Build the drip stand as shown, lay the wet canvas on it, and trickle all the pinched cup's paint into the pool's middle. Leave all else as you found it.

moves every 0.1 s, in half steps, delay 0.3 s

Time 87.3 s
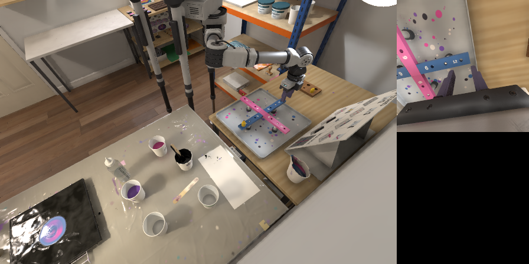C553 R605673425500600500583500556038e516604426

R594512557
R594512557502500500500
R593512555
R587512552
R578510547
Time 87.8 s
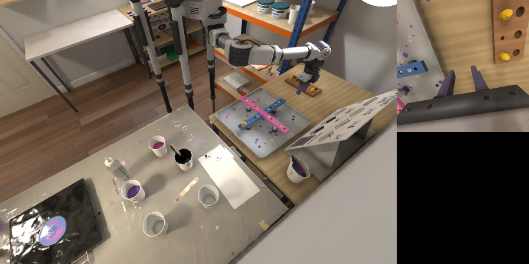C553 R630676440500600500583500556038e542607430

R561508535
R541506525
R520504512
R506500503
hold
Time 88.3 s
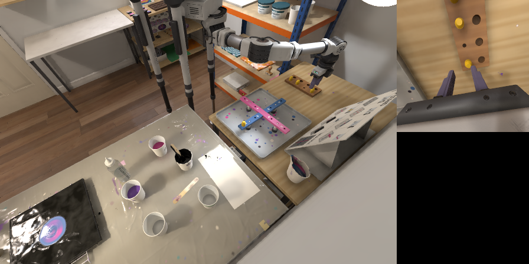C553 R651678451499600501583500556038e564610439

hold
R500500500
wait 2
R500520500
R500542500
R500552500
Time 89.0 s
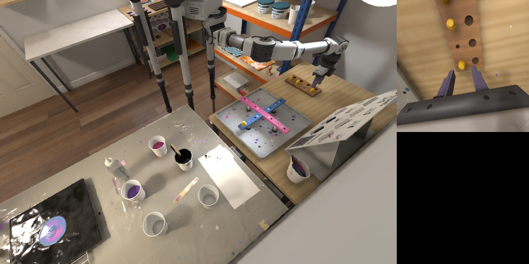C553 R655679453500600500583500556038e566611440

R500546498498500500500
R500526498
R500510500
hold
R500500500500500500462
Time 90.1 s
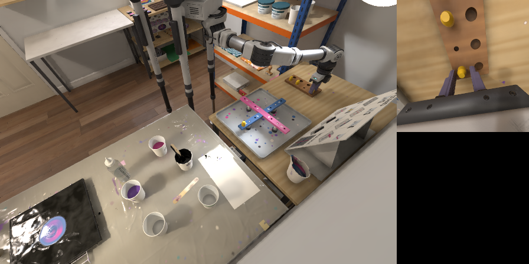C553 R655690453500600500583500556025e567616440

hold
R500472500
R494444499
R467432494
R436440490
R413460482
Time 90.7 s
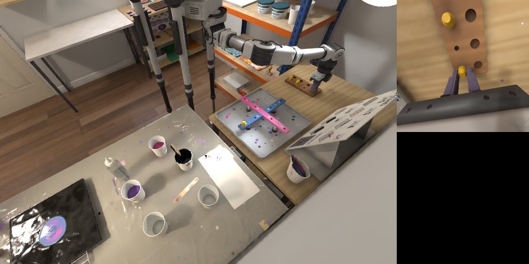C553 R655686453500600500583500556019e567615440

R401480482
R395490480
R393492481500498502500
R393494481
R395494480
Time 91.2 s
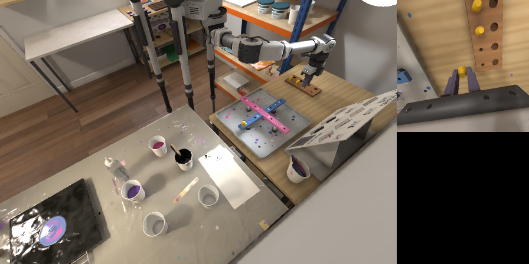C553 R635675450501600499583500556019e550606432

R395494480
R395494480
R393494481
R393494481
R395494480e391484517
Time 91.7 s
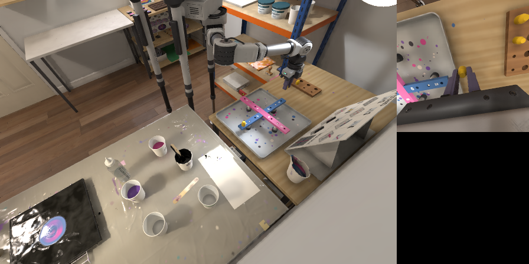C553 R607673445500600499582500557019e523602427

R397494480
R395494480
R395494480
R395494482
R401498482
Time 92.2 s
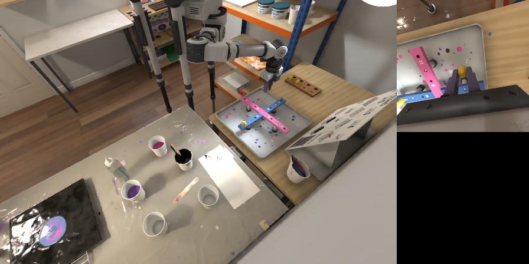C553 R579671441500600500582500557019e494599430

R422508485
R446516490
R473512495
R490504499
hold
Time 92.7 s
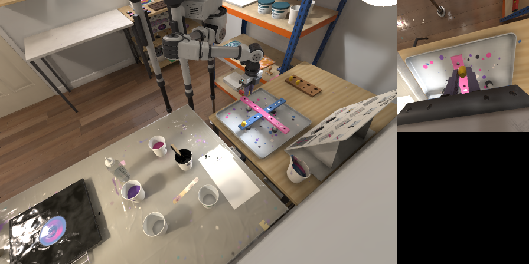C553 R556671437500600500583500556019e467599442

hold
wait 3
R502504500
R502508500
R502510500
R502510500
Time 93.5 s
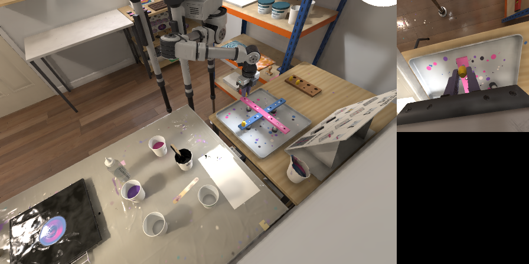C553 R553672437500600500583500556019e464599444

R502510500
R502508500
R502506500
R500506500
R500506500
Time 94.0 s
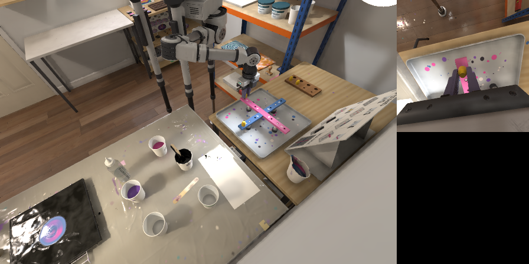C553 R553674437500600500582500557019e465601444

R500504500
R500504500
R500504500
R500506500
R500508500
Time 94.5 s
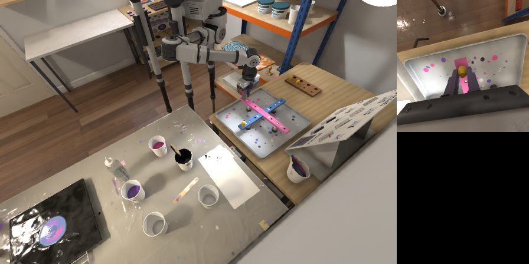C553 R553676437500600500583500557019e465601443

R500508500
hold
hold
hold
R500502498500500500519
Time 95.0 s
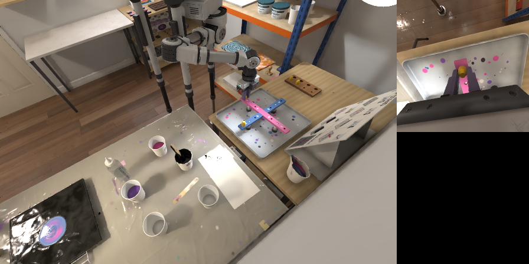C553 R553678437500600500583500557019e465602443

hold
hold
hold
hold
hold
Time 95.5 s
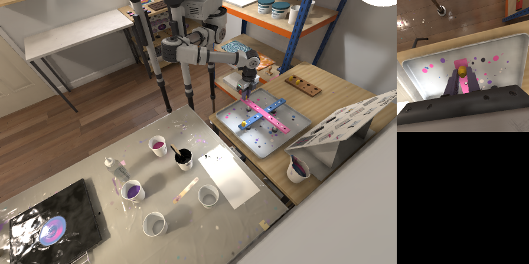C553 R553678437500600500582500557019e465602443

R500494502
R500470502
R504446503
R534442516
R568458530
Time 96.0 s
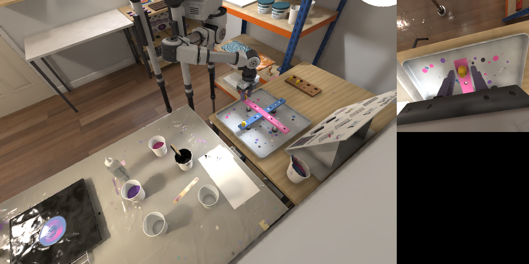C553 R553677437500600500582500557038e465602443

R591484539
R598504543
R600514544
R600518544
R600518546
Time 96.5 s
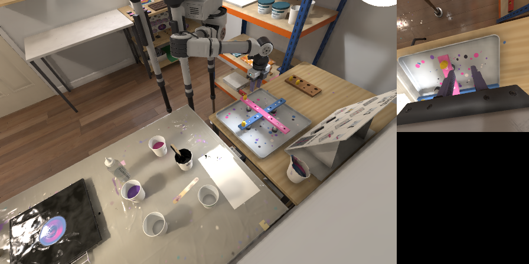C553 R568667443499600500583500556038e477596438

R598516545
R600516544
R600516544
R600516546
R598516545
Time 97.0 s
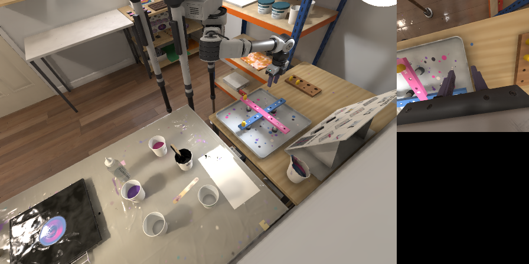C553 R592671453499600500583501556038e507597428

R598516545
R598516545
R596516543
R589516540
R570512530
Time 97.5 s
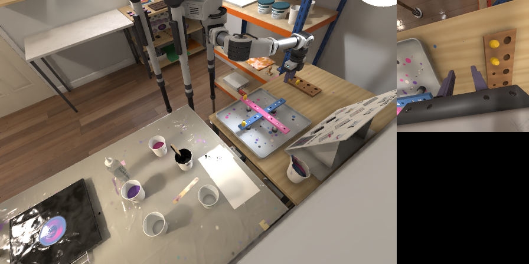C553 R621676466499600500583501556038e538601430

R549508522
R526504511
hold
hold
hold
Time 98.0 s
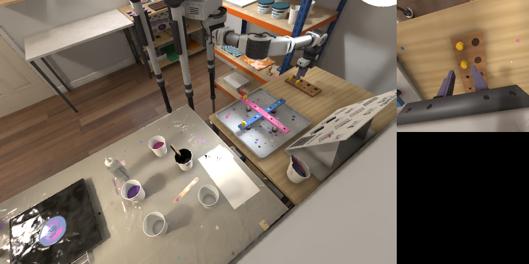C553 R640679474499600500582501557038e559605437

hold
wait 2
R500520500
R500540502502502500500
R500550502
R500544500
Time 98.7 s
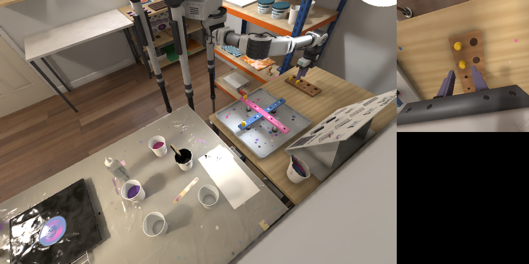C553 R641679474500600500582500557038e560605437

R500526500
R500510500
hold
R500500502500500498462
hold
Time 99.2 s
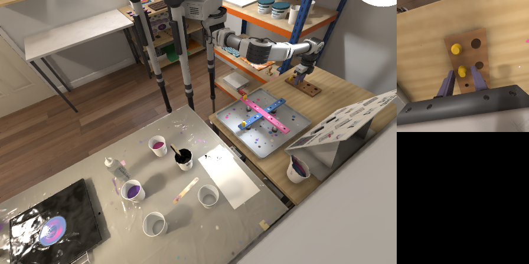C553 R641689474500600501583500556038e561611437

R500500500500500500500
hold
hold
hold
hold
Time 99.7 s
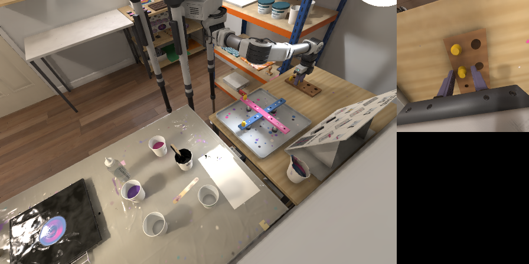C553 R641689474501600500583499556031e561611437

hold
R498472498
R495446491
R479442460
R463456430
R455472411
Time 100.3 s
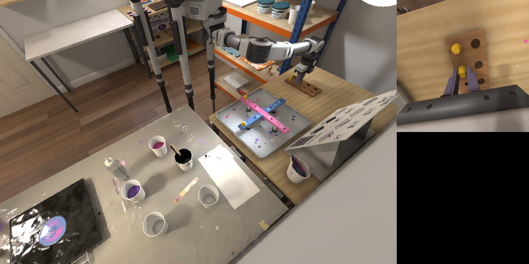C553 R640686474501600500583499556019e560610437

R453482407
R452490405
R452492405
R452490405
R452490405
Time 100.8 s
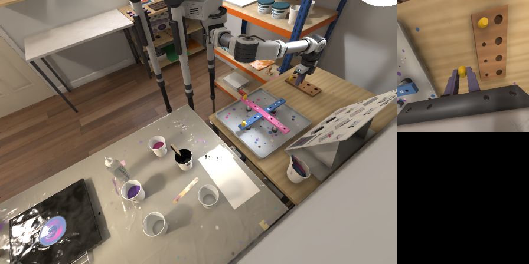C553 R630677454501600501583499556019e545604431

R452490405
R452490405
R452490405
R452490405498500500500
R452492405
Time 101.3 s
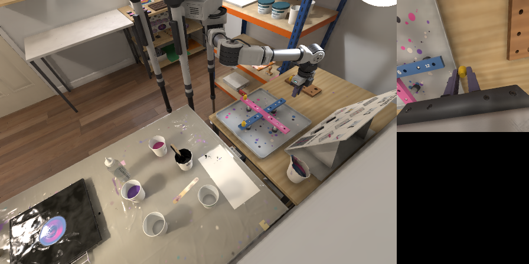C553 R617674429500600501583499556019e529604427

R452490405
R450490405
R452490405
R452492405
R455494411
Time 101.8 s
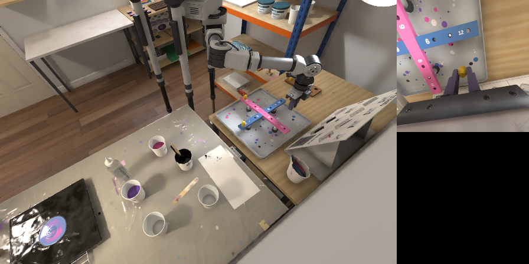C553 R603671404500600500583500556019e517604426

R463506428
R474514451
R487512475
hold
hold
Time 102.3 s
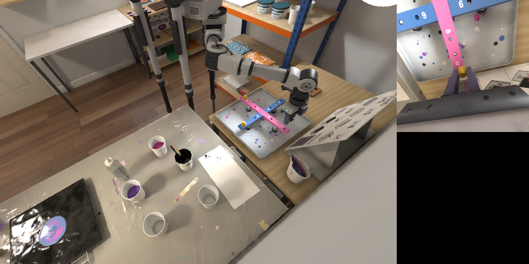C553 R592670383500600500583500556019e513606426

R502500500
hold
hold
hold
hold
hold
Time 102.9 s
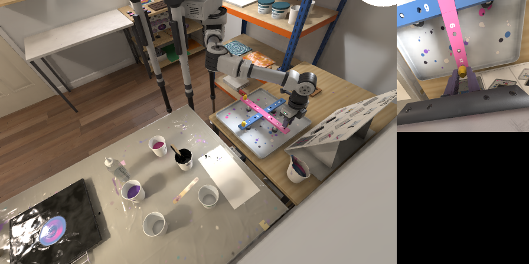C553 R591672380500600500583500556019e513607426

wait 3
R500502500
R500506498
R500510498
R502512498
R502510500
R500508500
R498508500
hold
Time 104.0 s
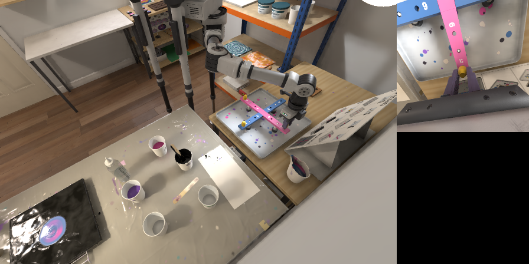C553 R591674380500600500583500556019e513608426

R500504500
R500504500
R500506500
R500506500
R500506500
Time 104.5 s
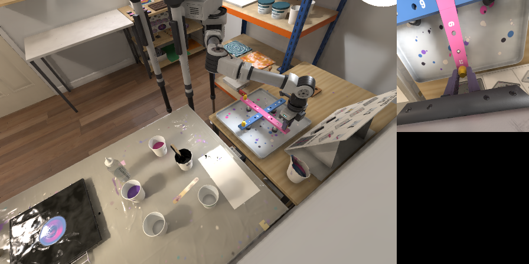C553 R591675380500600500583500556019e513609426

R500508500
R500508500
hold
hold
R500502500500498500519
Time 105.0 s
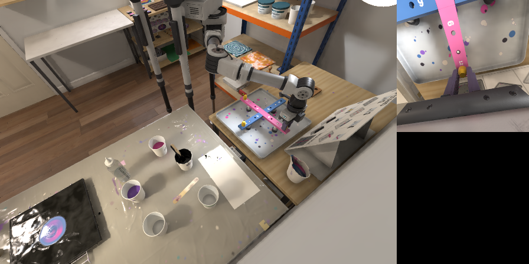C553 R591677380500600500583500556019e513610426

hold
R500500500500500500500
hold
hold
hold
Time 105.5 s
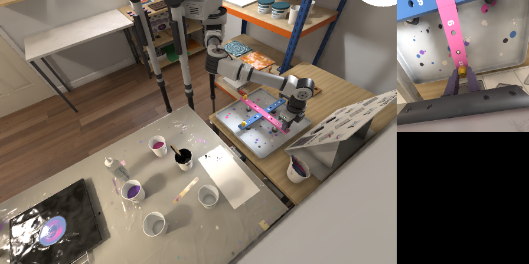C553 R591678380500600500583500556019e513610425

R500496500
R502470504
R506446515
R518452550
R532476583
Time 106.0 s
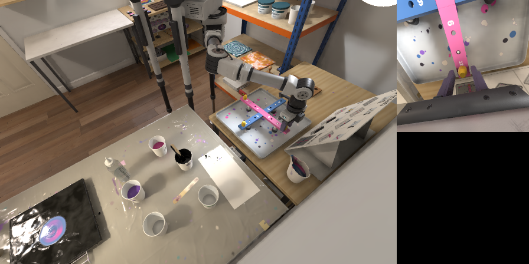C553 R591677380500600500583500556038e513610425

R540496602
R543506606
R541512606
R541512606
R541512606
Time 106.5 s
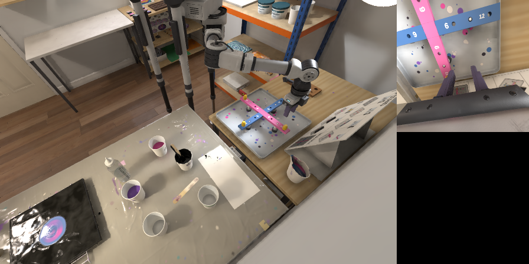C553 R597669395500600499583501556038e513604426

R541512606
R541512606
R541512606
R541512604
R541512604
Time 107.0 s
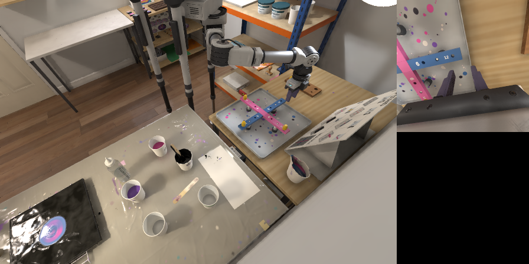C553 R609672423500600499583500556038e519603427

R541512606
R541512606
R541512606
R543512604
R540512600
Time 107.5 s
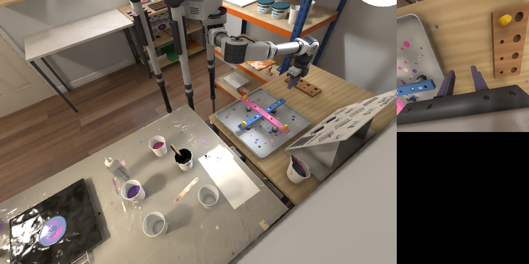C553 R621676454500600500583500556038e534603428

R535510592
R527508573
R520506550
R511502525
R503500508
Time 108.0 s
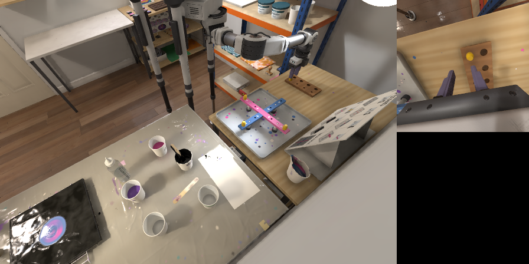C553 R632679480500600500583500556038e553604434

hold
hold
hold
hold
hold
R500520502500500502500
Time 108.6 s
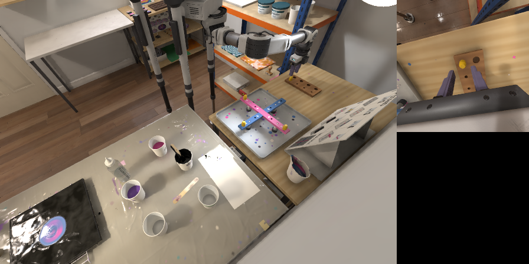C553 R634679484500600500583500556038e559604437

R500542504
R500550502
R500544500
R500526500
R500510500
hold
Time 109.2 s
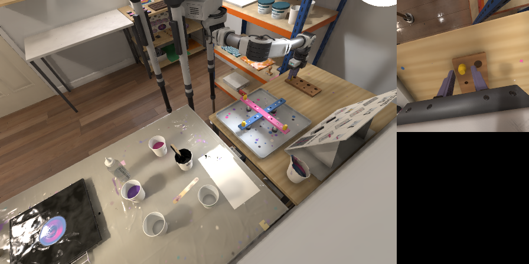C553 R634687485500600500583500556038e560608437

R500500500500500500462
hold
hold
hold
hold
hold
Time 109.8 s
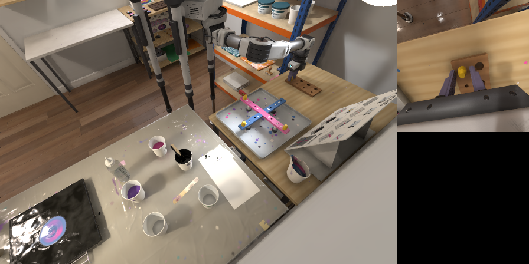C553 R634690485499600500583500556032e561610437

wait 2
R500472500
R498446496
R485434474
R470440449
R459456426
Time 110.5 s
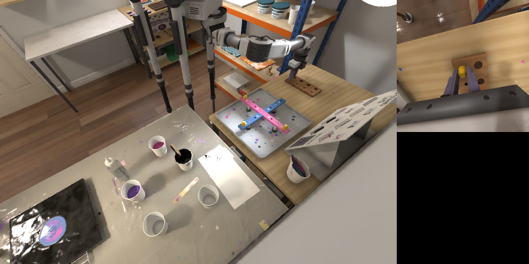C553 R634686485500600500583500556019e560609437

R451474415
R451486411
R451490409500500500500
R449490409
R449490409
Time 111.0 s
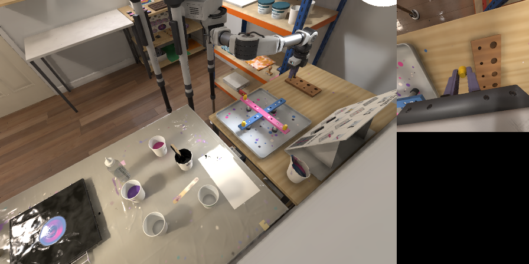C553 R624674468500600500583500556019e546601432

R449490411
R451490411
R451492411
R451494415
R462504432e454502500
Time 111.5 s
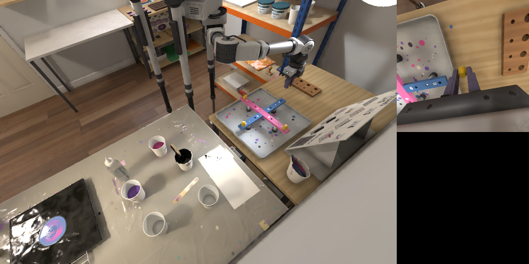C553 R610671445500600500583500556019e524601427

R474514453e470504500
R487514475e488504499
Re494498501
hold
hold
